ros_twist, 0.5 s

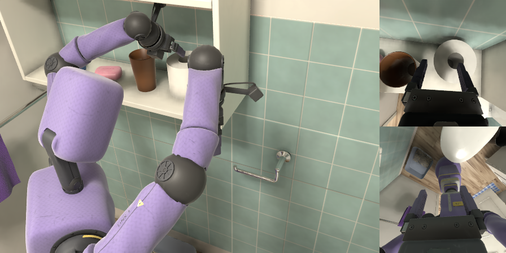R 367 42 1039, 0 0 -100, 0 -100 0, 68. L 383 394 1081, 51 50 -69, 71 -71 1, 61. Camera 172 -545 1542, 20 77 -60, 95 -30 -7

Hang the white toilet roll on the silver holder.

right_twist: {linear: {x: 0.000, y: 0.000, z: 0.000}, angular: {x: 0.00, y: 0.00, z: 0.00}}
right_gripper: {position: 0.068}
left_twist: {linear: {x: 0.028, y: 0.030, z: -0.039}, angular: {x: 0.01, y: 0.00, z: 0.00}}
left_gripper: {position: 0.058}
